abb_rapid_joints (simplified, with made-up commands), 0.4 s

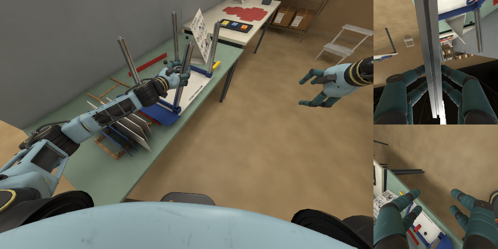R joints 117 89 -101 119 -101 79 32, 487 -397 311, 52 -7 -85, -85 0 -52, 56, tips 19 -37 131, 19 36 131, -19 36 131, -19 -36 131. L joints 49 42 -60 110 3 -33 -46, 623 53 287, 87 -49 -13, 50 83 26, 18, tips 19 13 129, 19 -21 130, -19 -18 131, -19 16 131. Torso joints 641. Base. Camera 124 4 608, 55 4 -83, 7 -100 0
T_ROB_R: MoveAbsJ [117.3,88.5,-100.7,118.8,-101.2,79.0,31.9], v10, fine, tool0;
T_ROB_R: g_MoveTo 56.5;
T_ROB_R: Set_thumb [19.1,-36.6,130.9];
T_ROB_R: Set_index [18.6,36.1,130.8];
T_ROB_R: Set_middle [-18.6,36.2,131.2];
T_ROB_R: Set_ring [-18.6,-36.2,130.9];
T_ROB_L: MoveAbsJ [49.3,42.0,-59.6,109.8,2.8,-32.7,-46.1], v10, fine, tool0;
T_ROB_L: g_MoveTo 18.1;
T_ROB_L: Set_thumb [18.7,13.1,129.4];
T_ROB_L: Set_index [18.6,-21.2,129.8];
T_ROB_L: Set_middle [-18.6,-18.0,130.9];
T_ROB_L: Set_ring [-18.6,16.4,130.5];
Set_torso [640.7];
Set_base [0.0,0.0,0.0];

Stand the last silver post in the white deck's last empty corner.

T_ROB_R: g_MoveTo 56.9;
T_ROB_R: Set_thumb [19.1,-37.1,130.9];
T_ROB_R: Set_index [18.6,36.5,130.7];
T_ROB_R: Set_middle [-18.6,36.6,131.2];
T_ROB_R: Set_ring [-18.6,-37.0,130.9];
T_ROB_L: MoveAbsJ [51.3,41.5,-62.3,108.4,5.7,-32.9,-48.4], v30, fine, tool0;
T_ROB_L: g_MoveTo 3.6;
T_ROB_L: Set_thumb [19.1,-12.5,114.8];
T_ROB_L: Set_index [18.6,17.4,106.9];
T_ROB_L: Set_middle [-18.6,22.7,103.8];
T_ROB_L: Set_ring [-18.6,-22.5,104.0];
